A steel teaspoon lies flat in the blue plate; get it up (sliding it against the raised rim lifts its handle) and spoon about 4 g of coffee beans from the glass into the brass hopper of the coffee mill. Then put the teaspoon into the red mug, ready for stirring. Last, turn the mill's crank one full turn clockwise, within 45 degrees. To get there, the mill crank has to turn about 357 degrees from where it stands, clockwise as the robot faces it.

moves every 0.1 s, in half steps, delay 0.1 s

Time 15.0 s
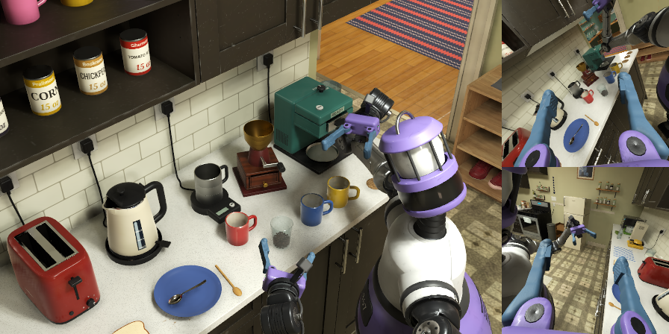C538 R556740577449507414415514551100e579799674 L517767518511507599595529487100e538828426

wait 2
R502498496500496500500
R506496492499490502500e496502498
R508494486497484501500e496502498
R510492482496480500500e493502497
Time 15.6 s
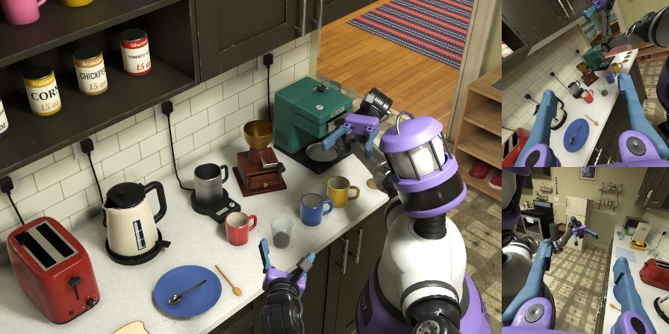C538 R556739576452506412413514548100e578799674 L517767518511507599595529487100e538828426

R513488480493474501500e489506495
R515480480490470502500e488508497
R512472481484466502500e489506495
R507464484478466501500e487506494
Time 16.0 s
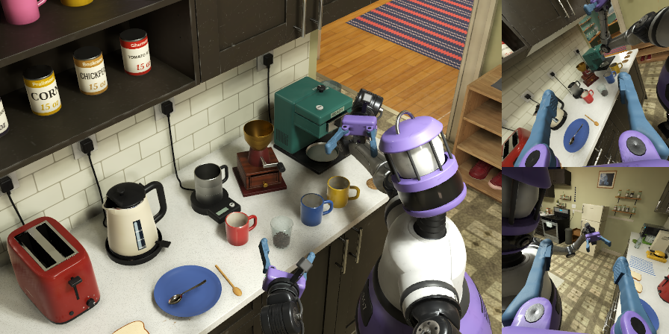C538 R559737572470501405406515530100e576799673 L517767518511507599595529487100e538828426

R500456489471468501500e485508494
R488448497465472500500e482512492
R469442506460476496500e482510492
R444442513454484491500e481510489
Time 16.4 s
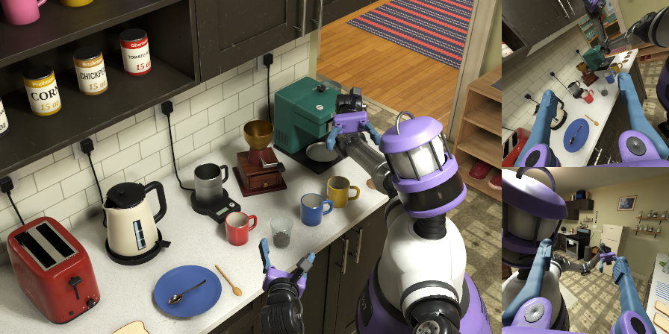C538 R559727569494481402402518503100e573801671 L518767518511507599595529487100e538828426

R418446519450496485500e482512490
R387458523451506478500e481512489
R358480525456518470500e480512487
R331510522464530462500e480512487
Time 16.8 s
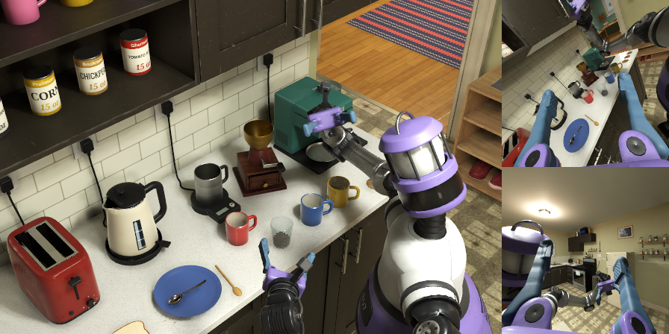C538 R541715573495448415404527490100e568803669 L518767518511507599595529487100e538828426

R311548518474538454500e481510488
R302592509488544447500e481510488
R303638501504548441500e481510488
R322670492521544442500e477510483
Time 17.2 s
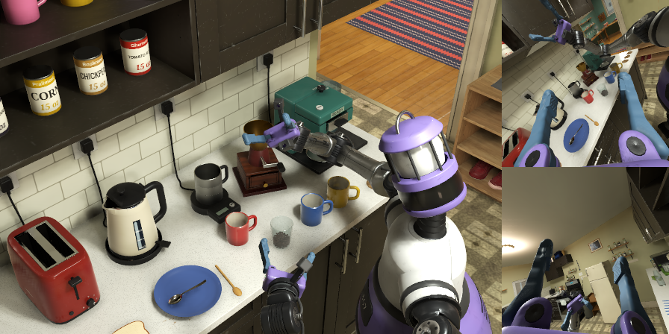C538 R500725577455441433418556506100e563806666 L518767518511507599595529487100e538828426

R351674485535538450500e471506481
R378670479545530456500e465500476
R402674475553520460500e465496476
R424682473558512462500e466496474
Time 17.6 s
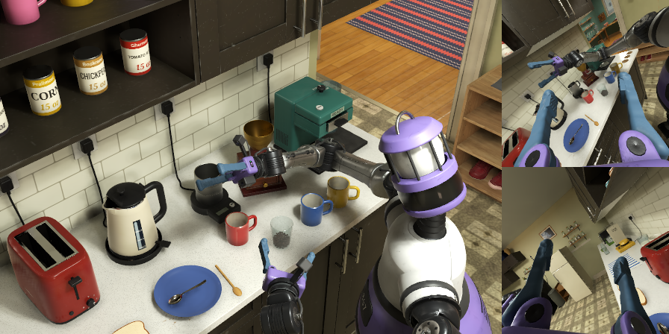C538 R466763574420480443451576542100e557808661 L517767518511507599595529487100e538828426

R446680474562504464500e465498471
R463664479562496468500e465492471
R474640491561492476500e469488476
R483622499557488479500e471484476
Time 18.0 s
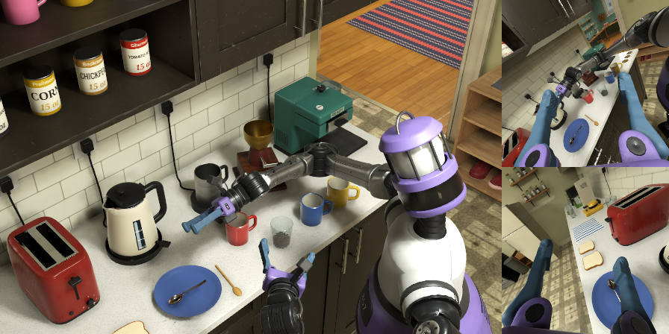C538 R453802568419528448471559575100e549807655 L517767518511507599595529487100e538828426

R490610502553484479500e475486478
R498598505550480480500
R503588508545480482500
R506578511540480483500
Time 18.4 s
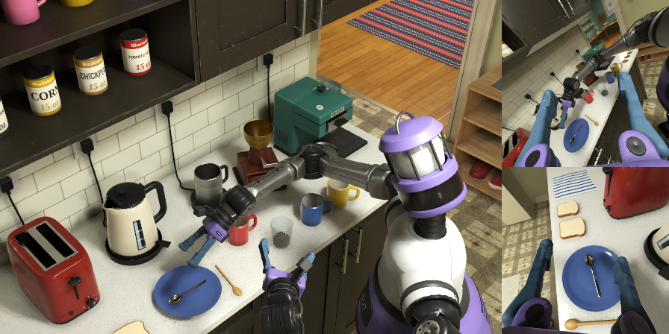C538 R450828569432559457468529590100e543804650 L517767518511507599595529487100e538828426

R510566513535480485500
R510554511530480487500
R510546511525482487500e485486485
R509536510520486489500e488484488
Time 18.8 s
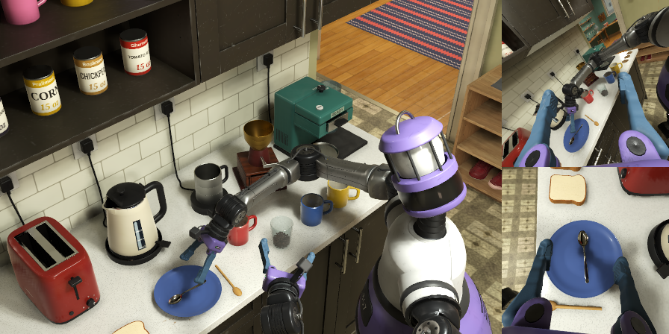C538 R452843571446577466456508589100e540803646 L517767518511507599595529487100e538828426

R507526510515490491500
R506518507511492494500
R505512504508494497500
hold
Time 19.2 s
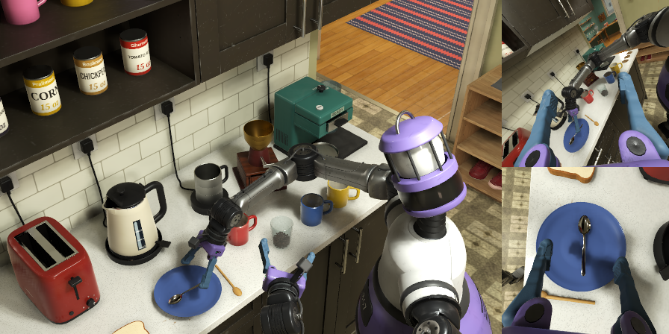C538 R454849573454584471448501585100e538801644 L517767518511507599595529487100e538828426

hold
R498502499500500500460
R490518493500500500460
R481536488500500500460
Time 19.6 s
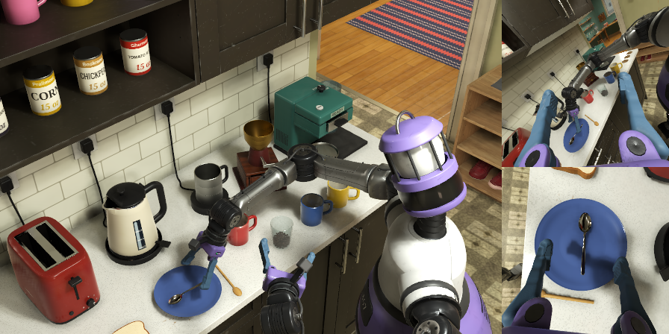C538 R453850573455585472447500585097e537801643 L518767518511507599595529487100e538828426

R476544485500500500460
R476544485500500500462
R483538488
R490528493
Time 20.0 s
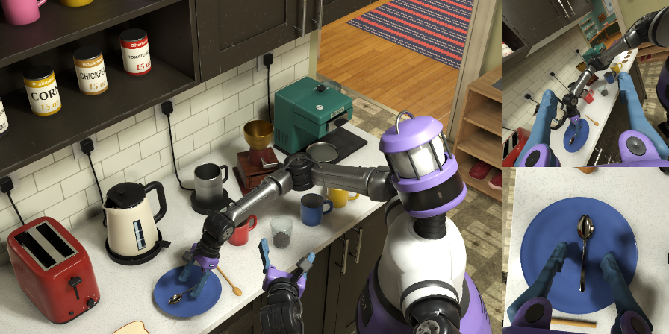C538 R449860570455585472447500585048e535805638 L517767518511507599595529487100e538828426

R495514498
R498504499
R500504500500500500490
R500504500500500500490
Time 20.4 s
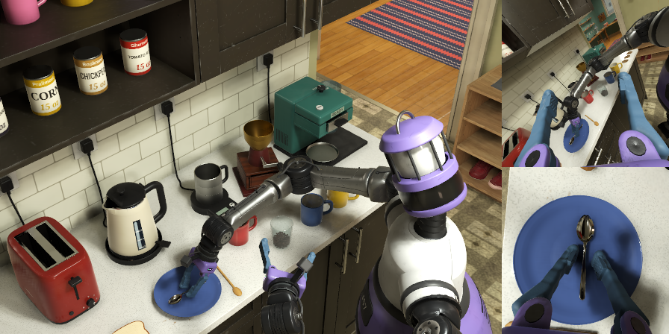C538 R448862569455585472447500585020e534807636 L518766518511507599595529487100e538828426

R499502502500500500486
hold
hold
hold
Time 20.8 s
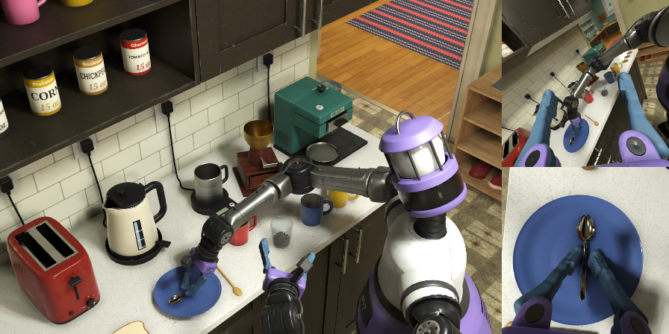C538 R448862569455585472447500585006e534807636 L518767518511507599595529487100e538828426

hold
hold
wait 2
R509496504502512495500
R520492509507524488500
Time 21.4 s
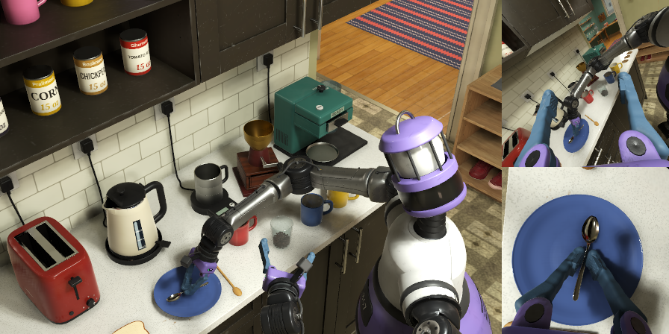C538 R448862570455585473448500585004e534807636 L517767518511507599595529487100e538828426

R528490510508530486500
R532492507506534487500e497482501
R533496505502536490500e497486501
R534498502501534492500
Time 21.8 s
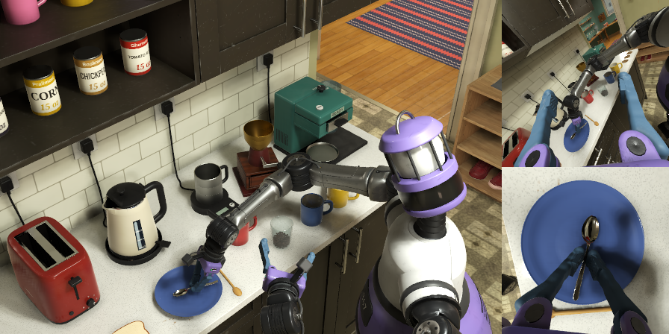C538 R454861572458590487470500595004e533804636 L518767518511507599595529487100e538828426

R535498496502534496500
R534500491502536496500
R532502488501532498500
R525502487500524500516
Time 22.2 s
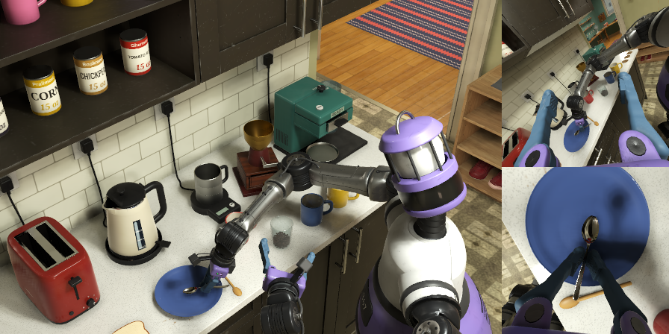C538 R462860570459591499496500600004e533803635 L518767518511507599595529487100e538828426

R515502491500514500500
hold
hold
hold
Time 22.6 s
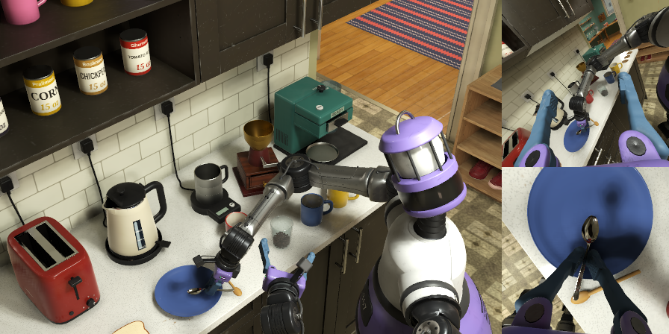C538 R465861569459591502505500600004e532803634 L517767518511507599595529487100e538828426

hold
hold
hold
R513488499499500506500
R527476499501500513500
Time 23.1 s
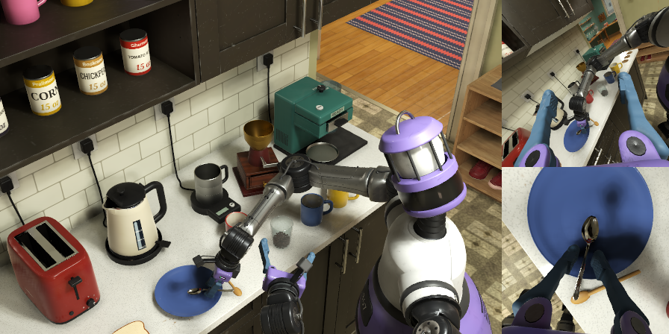C538 R465861569459591502505500600022e532803634 L517767518511507599595529487100e538828426

R532482501501498522500
R532494501502498531500
R535506500501498529500
R534514497500498520500
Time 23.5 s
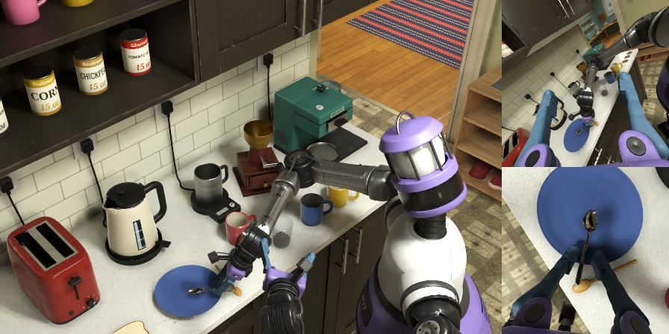C538 R471857569444583502504500600022e536804640 L518767518511507599595529487100e538828426

R528518497
R522520501501500503500
R511512500
hold
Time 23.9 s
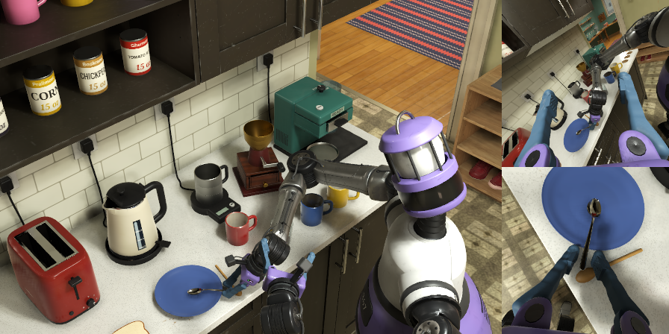C538 R478861569437578502503500600022e538807643 L517767518511507599595529487100e538828426

hold
R500500500501500498478
hold
R500500500
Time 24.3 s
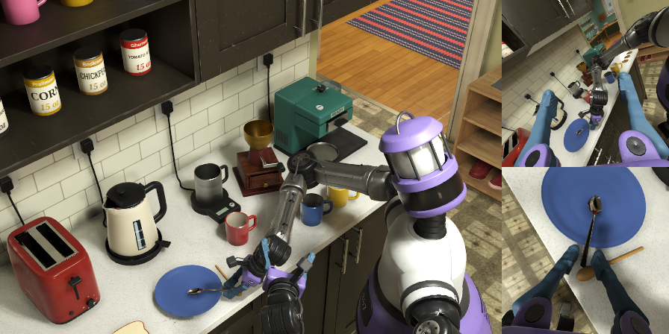C538 R478861569437578502503500600022e538807642 L518767518511507599595529487100e538828426

hold
hold
hold
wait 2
R500480500
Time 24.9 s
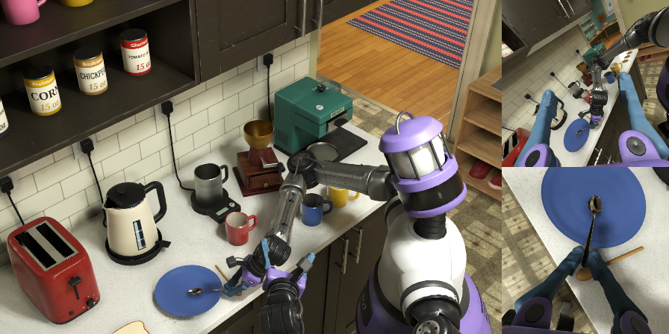C538 R478861569437578502503500600008e538807642 L517767518511507599595529487100e538828426

R502458501
R510440507499506497500
R520430513496516494500
R531426520496524489500
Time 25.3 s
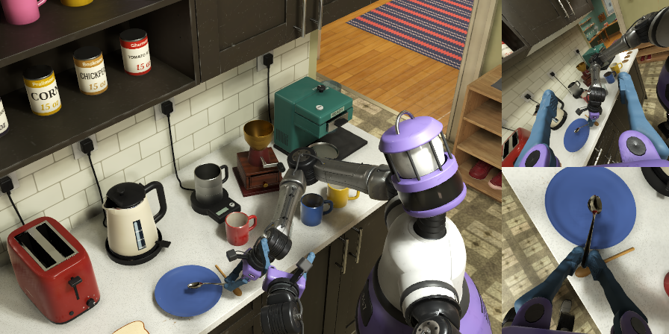C538 R479853569438578503505500600008e538804643 L517767518511507599595529487100e538828426

R539432526495528487500e498460505
R544442528493532486500
R546450529494532484500
R548460530496532485500
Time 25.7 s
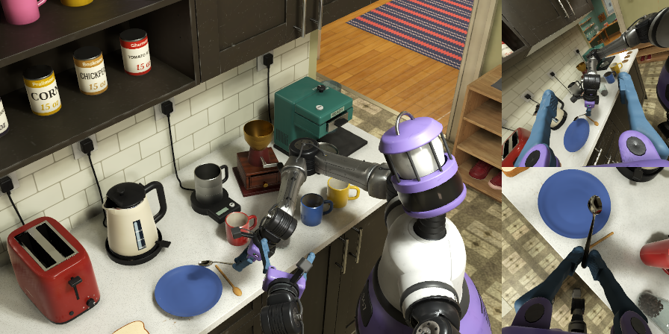C538 R487838574446584511526504597008e538796645 L517767518511507599595529487100e538829426

R550468531496532485500
R551474533496532485500e510470513
R553480534494532484500e514452519
R555484533493532486500e521446522
